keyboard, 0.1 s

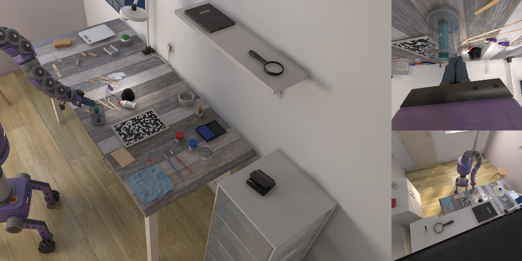R -480 1420 1498, 69 65 32, -50 10 86, 7. Base. Camera 1538, 5 73 68, 100 -6 0

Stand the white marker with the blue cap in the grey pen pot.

> r1 x1
